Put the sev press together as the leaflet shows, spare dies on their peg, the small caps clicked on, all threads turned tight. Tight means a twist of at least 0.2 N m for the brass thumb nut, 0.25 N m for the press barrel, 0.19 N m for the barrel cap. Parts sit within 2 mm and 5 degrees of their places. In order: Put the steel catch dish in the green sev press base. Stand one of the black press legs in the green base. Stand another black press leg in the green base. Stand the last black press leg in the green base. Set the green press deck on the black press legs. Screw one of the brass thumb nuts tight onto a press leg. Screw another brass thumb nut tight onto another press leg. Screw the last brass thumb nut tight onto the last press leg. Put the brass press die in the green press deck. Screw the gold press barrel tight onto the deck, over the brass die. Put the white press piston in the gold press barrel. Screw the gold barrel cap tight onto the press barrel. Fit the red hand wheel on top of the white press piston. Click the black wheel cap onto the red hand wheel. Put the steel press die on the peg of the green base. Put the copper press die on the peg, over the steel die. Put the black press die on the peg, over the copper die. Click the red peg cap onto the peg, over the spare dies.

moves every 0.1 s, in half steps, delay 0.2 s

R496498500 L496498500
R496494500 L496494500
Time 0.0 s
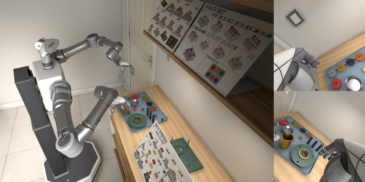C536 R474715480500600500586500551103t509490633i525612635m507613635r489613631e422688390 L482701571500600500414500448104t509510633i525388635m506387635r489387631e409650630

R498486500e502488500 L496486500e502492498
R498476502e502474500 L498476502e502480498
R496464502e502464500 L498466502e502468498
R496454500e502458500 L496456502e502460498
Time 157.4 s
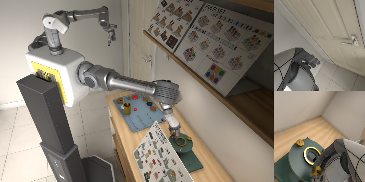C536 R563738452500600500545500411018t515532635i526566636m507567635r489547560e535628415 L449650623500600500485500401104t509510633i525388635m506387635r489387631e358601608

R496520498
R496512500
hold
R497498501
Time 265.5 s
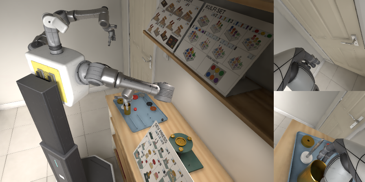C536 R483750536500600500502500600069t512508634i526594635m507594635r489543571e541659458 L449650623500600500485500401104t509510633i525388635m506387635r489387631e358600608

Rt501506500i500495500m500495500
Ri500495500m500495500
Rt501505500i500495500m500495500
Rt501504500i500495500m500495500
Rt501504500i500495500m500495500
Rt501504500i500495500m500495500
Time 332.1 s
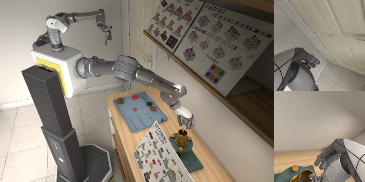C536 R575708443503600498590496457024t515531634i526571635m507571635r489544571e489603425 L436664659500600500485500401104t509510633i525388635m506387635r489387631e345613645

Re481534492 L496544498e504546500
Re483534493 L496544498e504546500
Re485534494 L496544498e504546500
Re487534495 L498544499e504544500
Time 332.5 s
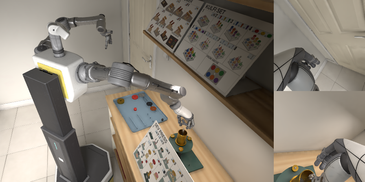C536 R575708443503600498590496457024t515531634i526571635m507571635r489544571e485610423 L436673659500600500485500401104t509510633i525388635m506387635r489387631e345622645

Re487534495 L497542501e504542500
Re488534496 L496538500e503540499
Re488534496 L496534498e503540499
Re488536496 L496532498e504538500
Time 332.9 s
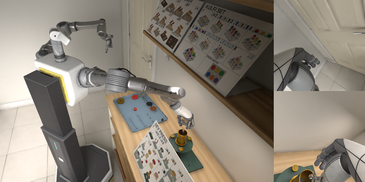C536 R575708443503600498590496457024t515531634i526571635m507571635r489544571e481616421 L436683659500600500485500401104t509510633i525388635m506387635r489387631e345631645

Re490536497 L496528498e504536497
R498500499e494530499 L496524498e503532499
Re497522501 L498518499e504524500
R497498501 L497514501e504516500
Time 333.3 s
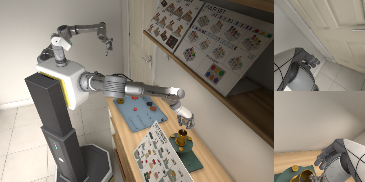C536 R575708443503600498590496457024t515531634i526571635m507571635r489544571e477623420 L436689659500600500485500401104t509510633i525388635m506387635r489387631e345639645

L496512500e504512500
hold
hold
hold
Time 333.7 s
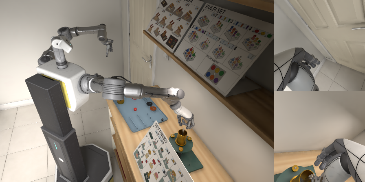C536 R575708443503600498590496457024t515531634i526571635m507571635r489544571e476626420 L436692659500600500485500401104t509510633i525388635m506387635r489387631e345643645

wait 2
R496498503 B499499500
R495498504 B498498500
R494498506 B497497500
R493498510 B496496500
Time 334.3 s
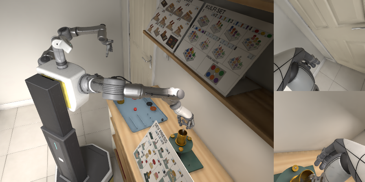C536 R575708443503600498590496457024t515531634i526571635m507571635r489544571e476627420 L436692659500600500485500401104t509510633i525388635m506387635r489387631e345643644

R491498513 B495494500
R492498516 B494493500
R490500519 B494492500
R489500521 B493491500
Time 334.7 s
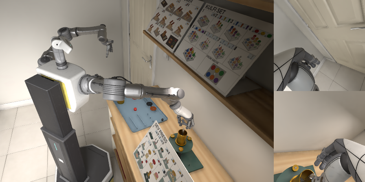C536 R575708443503600498590496457024t515531634i526571635m507571635r489544571e477626418 L437692657500600500485500401104t509510633i525388635m506387635r489387631e346643642

R488498523 B491490500
R487496525 B490490500
R486496526 B490489500
R485498528 B490488500
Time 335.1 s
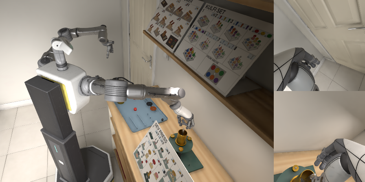C536 R575708443503600498590496457024t515531634i526571635m507571635r489544571e479625415 L438692652500600500485500401104t509510633i525388635m506387635r489387631e347643638

R487498534 B489487500
R488498532e512504504 B489487500
R486498531e512506504 B489487500
R483498532 B488487500
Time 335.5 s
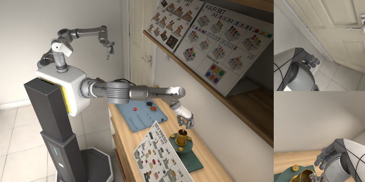C536 R575708443503600498590496457024t515531634i526571635m507571635r489544571e483624410 L440692646500600500485500401104t509510633i525388635m506387635r489387631e349643632

R482498534 B488487500
R485498533 B488487500
R486498531 B489487500
R487498529 B489487500
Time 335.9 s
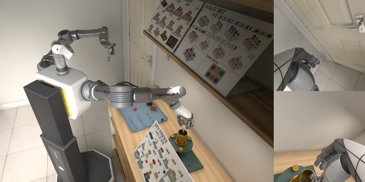C536 R575708443503600498590496457024t515531634i526571635m507571635r489544571e487625404 L443692639500600500485500401104t509510633i525388635m506387635r489387631e352643625

R485498528 B490488500
R488498527 B490489500
R486496526 B491489500
R487498525 B491490500
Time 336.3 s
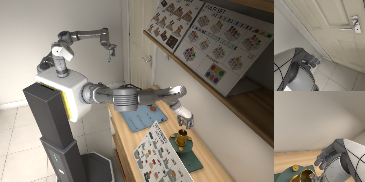C536 R575708443503600498590496457024t515531634i526571635m507571635r489544571e491625399 L445692633500600500485500401104t509510633i525388635m506387635r489387631e354643619

R489498521 B492491500
R490498519 B493492500
R489498517 B494493500
R492498514 B495494500
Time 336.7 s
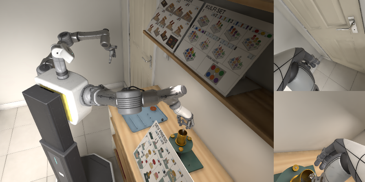C536 R575708443503600498590496457024t515531634i526571635m507571635r489544571e495625395 L447692628500600500485500401104t509510633i525388635m506387635r489387631e356643613

R494498511 B496495500
R494496508 B497497500
B498498500
R495496502
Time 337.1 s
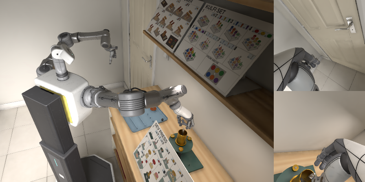C536 R575708443503600498590496457024t515531634i526571635m507571635r489544571e498625393 L448692625500600500485500401104t509510633i525388635m506387635r489387631e357643610

hold
hold
hold
hold
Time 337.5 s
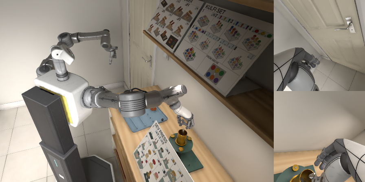C536 R575708443503600498590496457024t515531634i526571635m507571635r489544571e498625392 L448692624500600500485500401104t509510633i525388635m506387635r489387631e357643610

R484486514500494500500t499496500i500503500m500503500
R468478535500488500500t499493500i500507500m500507500
R447486560500482500500t498490500i500510500m499510500
R432506577500476500500t498489500i500511500m499511500
R424520587502472501500t498489500i500511500m500511500e527514512
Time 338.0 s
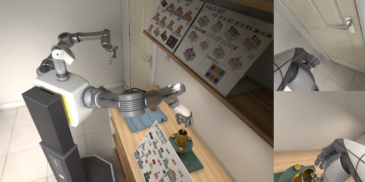C536 R572706446503600498592497460030t515527634i526574635m507574635r489544571e497624392 L449692624500600500485500401104t509510633i525388635m506387635r489387631e357643610

R423524588501472503500t498489499i500511500m500511500e539518516
R425524589501472503500t498489499i500511500m500511500e549520526
R425524589502472501500e556522535
R423524588502472501500e563528543
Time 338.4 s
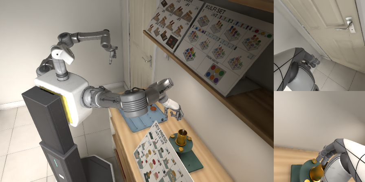C536 R558709463503600499597497477058t513514634i526588635m507588635r489544571e501626394 L448692624500600500485500401104t509510633i525388635m506387635r489387631e357643610

R423524588501472503500e570532551
R423526588501472503500
R423526588499472502500
R423526588500472500500
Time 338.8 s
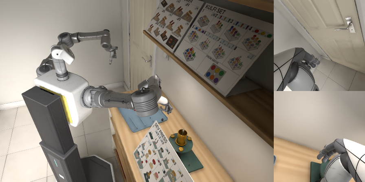C536 R543715482503600500600497497073t511506634i526595635m507595635r489544571e514631402 L448692624500600500485500401104t509510633i525388635m506387635r489387631e357643610

R425524589502472501500
R423524588501472503500
R423524588499472502500
R423526588500472500500
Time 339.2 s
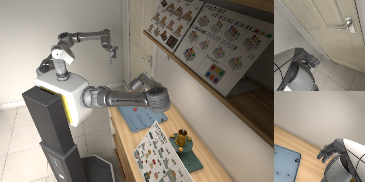C536 R528720500503600500599497517073t511506633i526596635m507595635r489544571e530640419 L449692624500600500485500401104t509510633i525388635m506387635r489387631e358643610

R423526588502472501500e544562635
R423526588501472503500e529556636
R424524587500472500500
R423524588500472500500
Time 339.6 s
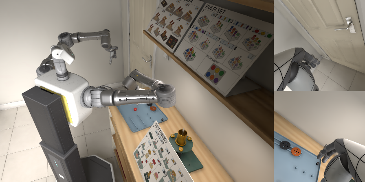C536 R512726519502600500593498536073t511506633i526596635m507595635r489544571e542654446 L449692624500600500485500401104t509510633i525388635m506387635r489387631e357643610

R424524587502472501500
R423524588502472501500
R423524588502472501500
R424528587499472502500
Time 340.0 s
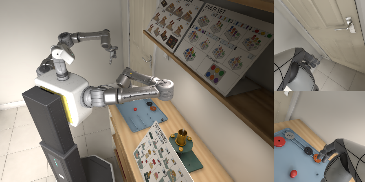C536 R497731537501600500584499554073t511506633i526596635m507595635r489544571e544665473 L448692624500600500485500401104t509510633i525388635m506387635r489387631e357643609

R427530586500472500500
R428536584502472501500
R430546580502474501500
R439564572502476501500
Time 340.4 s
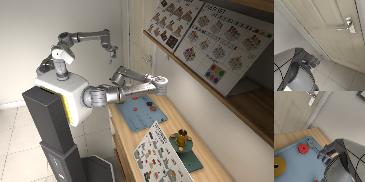C536 R482737555501600499572500569073t511506633i526596635m507595635r489544571e538674496 L448692624500600500485500401104t509510633i525388635m506387635r489387631e357643609

R450574559502480501500
R469572538504488502500
R486560518504494502500
R496538503
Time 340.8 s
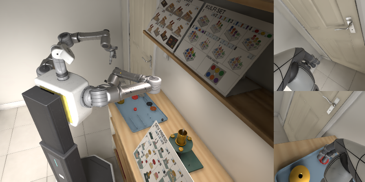C536 R469750571501600499559501581073t511506633i526596635m507595635r489544571e530683511 L448692624500600500485500401104t509510633i525388635m506387635r489387631e357643609

hold
hold
hold
hold
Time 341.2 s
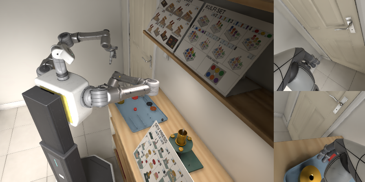C536 R467758573500600500557500582073t511506633i526596635m507595635r489544571e528689512 L448692624500600500485500401104t509510633i525388635m506387635r489387631e357643609

hold
R501500498
R502500496
hold
hold
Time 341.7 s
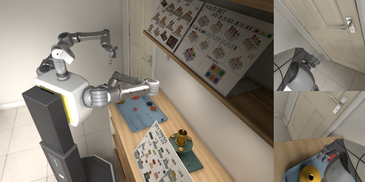C536 R467758573500600500557500582073t511506633i526596635m507595635r489544571e528689512 L448692624500600500485500401104t509510633i525388635m506387635r489387631e357643609

hold
R494518494
R491536491
R493542492
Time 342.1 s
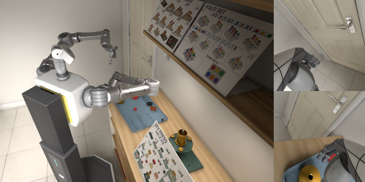C536 R468758573500600500557500582073t511506633i526596635m507595635r489544571e528689511 L448692624500600500485500401104t509510633i525388635m506387635r489387631e357643609

R497532496
R498518499
R498506499
hold
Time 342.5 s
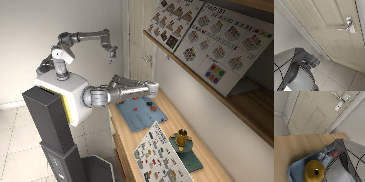C536 R467766572500600500557500582073t511506633i526596635m507595635r489544571e527693511 L448692624500600500485500401104t509510633i525388635m506387635r489387631e357643609

hold
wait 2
Rt501505500i500496500m500497500
Rt501507500i500495500m500495500
Ri500495500m500495500
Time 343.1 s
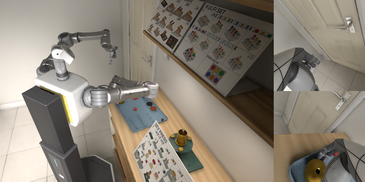C536 R467767572500600500557500582073t511506633i526596635m507595635r489544571e527694511 L448692624500600500485500401104t509510633i525388635m506387635r489387631e357643609

Rt501506500i500495500m500495500
Rt500500501i500495500m500495500
Ri500499500m500495500
Rt500506500i500498500m500498500
Rt501517498i499495500m500496499r500500498
Rt502525496i499490499m500492498r500500497
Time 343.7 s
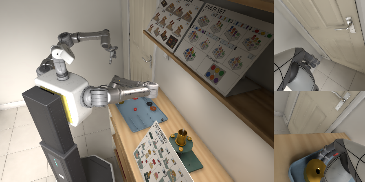C536 R467767572500600500557500582061t512511634i526589635m506588635r489544571e527694511 L448692624500600500485500401104t509510633i525388635m506387635r489387631e357643609

Rt502524496i499488499m500490498r500500497
R499484497t502524496i499486498m500488497r500500497
R502460496t501524496r500500497
R513436484500506500500t501524496r500500497
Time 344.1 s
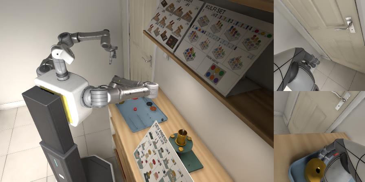C536 R467767572500600500557500582058t513515634i526589635m507588635r489544568e527694511 L448692624500600500485500401104t509510633i525388635m506387635r489387631e357643609

R529422463500514500500t502524496r500501497
R544424444500522500500t502524496m500489498r500501497
R557434428498526499500t502524496r500501497
R565448421498530499500t502524496r500501497
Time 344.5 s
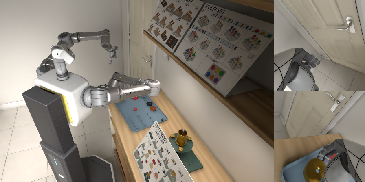C536 R470756569500600501561500580058t513514634i526588635m507588635r489544564e530687509 L448692624500600500485500401104t509510633i525388635m506387635r489387631e357643609

R567458418498532499500t502524496i498487499
R569464414498532499500t501524496r500501499
R569466414498532499500t501524496
R569466414498534499500t501524496
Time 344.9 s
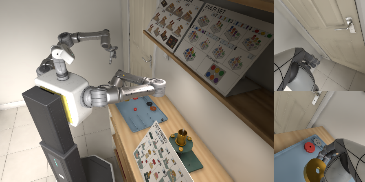C536 R482745554500600501575500566058t513514634i526588635m507588635r489546561e538678496 L448692624500600500485500401104t509510633i525388635m506387635r489387631e357643609

R569466414498534499500t501524496
R571466413498534499500t501524496
R569466412498532499500t501524496
R569466414498532499500t501524496
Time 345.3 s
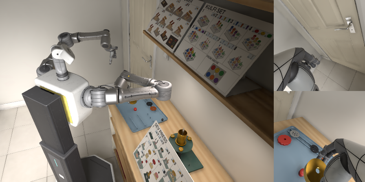C536 R496738536500600501588500547058t513514634i526589635m507588635r489546560e544670476 L448692624500600500485500401104t509510633i525388635m506387635r489387631e357643609

R569466414498534499500t501524496
R569466414498534499500t501524496
R569466414498532499500t501524496
R568464416500532500500t501524496
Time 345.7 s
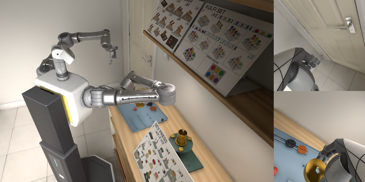C536 R511731519500600501597500526058t513514634i526589635m507588635r489546560e544659452 L449692624500600500485500401104t509510633i525388635m506387635r489387631e357643610

R566464415500532500500t501524496
R566464415498532499500t501524496
R568466416498532499500t501524496
R568466416498532499500t501524496
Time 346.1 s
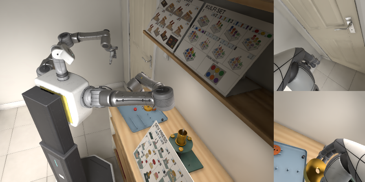C536 R526725501499600501600500503058t513514634i526589635m507588635r489546560e535646427 L449692624500600500485500401104t509510633i525388635m506387635r489387631e357643610

R568464416500532500500t501524496i499487499
R568464416501532498500t501524496e437462439
R567464413499532497500t501524496e443472449
R566464415498532499500t501524496
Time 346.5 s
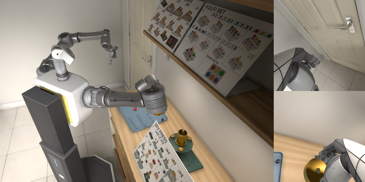C536 R540718484499600500598501480058t513514634i526589635m507588635r489546560e521634409 L449692624500600500485500401104t509510633i525388635m506387635r489387631e357643610

R568464416498532499500t501524496
R568466416500534500500t501524496
R566466415501532498500t501524496
R566466415499532497500t501524496e480492487
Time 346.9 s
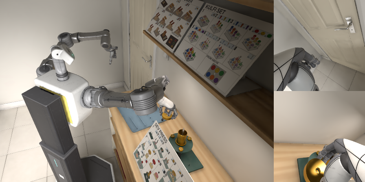C536 R554712467499600500591501458058t513514634i526589635m507588635r489546560e509628399 L448692624500600500485500401104t509510633i525388635m506387635r489387631e357643610

R565470417499532497500t501524496e490498493
R557484428498528499500t501524496e500502500
R543504446498520499500t501524496
R523512469499512497500t501524496
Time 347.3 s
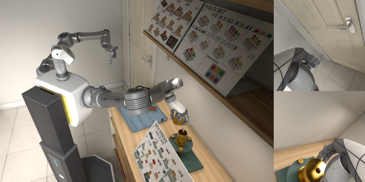C536 R569706450499600501579501439058t513514634i526589635m507588635r489546560e503625396 L448692624500600500485500401104t509510633i525388635m506387635r489387631e357643610

R508508486t501524496
R497500496t501524496
R496496500498500499500t501524496
Rt501524496
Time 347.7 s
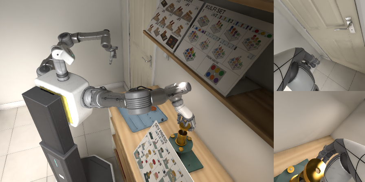C536 R575707442500600501572501431058t513514634i526589635m507588635r489546560e504625396 L449692624500600500485500401104t509510633i525388635m506387635r489387631e357643610

Rt501524496
R496500500t501524496
R494504499t501524496
R494510499t501524496
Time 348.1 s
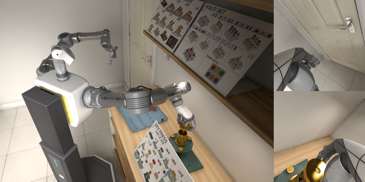C536 R575707442500600500572500431058t513514634i526589635m507588635r489546560e504625397 L448692624500600500485500401104t509510633i525388635m506387635r489387631e357643610

R496516500t501524496
R496520500t501524496
R496526498t501524496
R496532498t501524496
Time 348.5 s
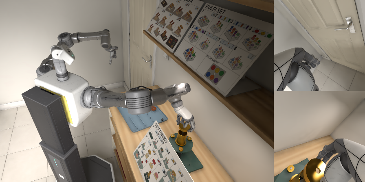C536 R575710442500600500572500431058t513514634i526589635m507588635r489546560e505625397 L448692624500600500485500401104t509510633i525388635m506387635r489387631e357643610

R496538498t501524496
R498536499t501524496
R496528500t501524496
R496516500t501524496
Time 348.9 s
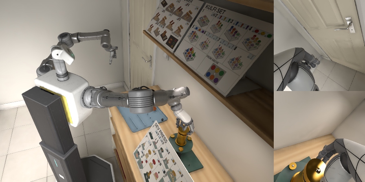C536 R575717442500600500572500431058t513514634i526589635m507588635r489546560e507626399 L449692624500600500485500401104t509510633i525388635m506387635r489387631e357643610

Rt501524496
Rt501525496
Rt501525496
Rt501525496
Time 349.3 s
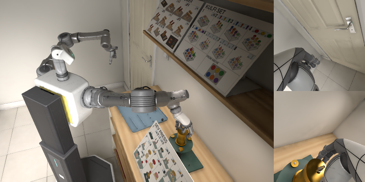C536 R574721442500600500572500431058t513514634i526588635m507588635r489546560e509627400 L448692624500600500485500401104t509510633i525388635m506387635r489387631e357643610

R498500499500524500500t501525496
R498500499502568501500t501525496m500490499
R500500500500602500500t501525496
R500500500500614500500t501525496
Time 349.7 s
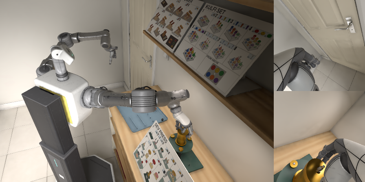C536 R574721442500600500564500423058t513514634i526588635m507587635r489546560e510628400 L448692624500600500485500401104t509510633i525388635m506387635r489387631e357643610

R500500500500616500500t501525496
R500500500500616500500t501525496
R500500500499616502500t501525496
R500500500499616502500t501525496
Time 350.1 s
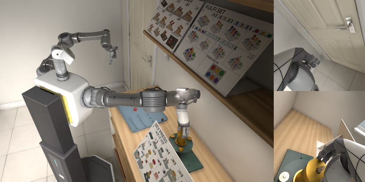C536 R574721442501600501489501401058t513514634i526588635m507587636r489546560e522635409 L449692624500600500485500401104t509510633i525388635m506387635r489387631e358643610

R500500500500616500500t501525496
R501500498501614498500t501525496
R501500498501614498500t501525496
R501500498503616499500t501525496m499489498
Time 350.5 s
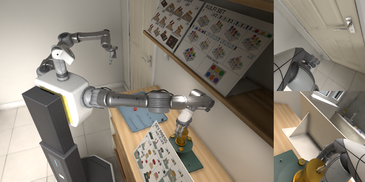C536 R575721442500600499420500440058t513514634i526588635m507588636r489546560e529642415 L449692624500600500485500401104t509510633i525388635m506387635r489387631e357643609

R502502496503616499500t501525496
R500500496501616498500t501525496
R499500497501616498500t501524496m500489498e470474466
R499500497501618498500t501524496
